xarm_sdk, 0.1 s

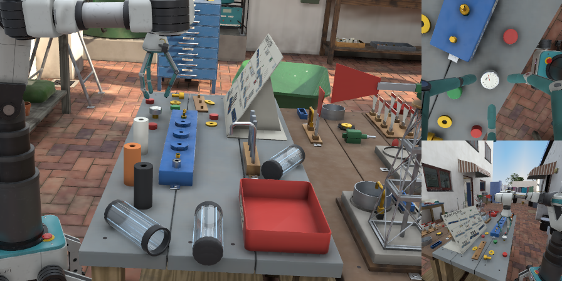R 463 -54 87, 0 0 -100, -89 46 0, 61, tips 0 -37 199, 32 19 199, -32 19 199. Base. Camera -60 -1663 574, 39 85 -36, 92 -40 6
arm.set_servo_cartesian([463.4, -54.0, 87.0, 179.9, 0.1, -117.3])
arm.set_gripper_position(296)
arm.move_thumb(0.0, -36.9, 199.3)
arm.move_index(31.9, 18.5, 198.9)
arm.move_middle(-31.9, 18.5, 198.9)
base.move(0.0, 0.0, 0.0)

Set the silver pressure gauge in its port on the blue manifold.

arm.set_servo_cartesian([463.1, -53.7, 67.9, 180.0, 0.2, -117.3])
arm.set_gripper_position(313)
arm.move_thumb(0.0, -38.0, 199.4)
arm.move_index(33.7, 19.7, 199.1)
arm.move_middle(-33.7, 19.7, 199.1)
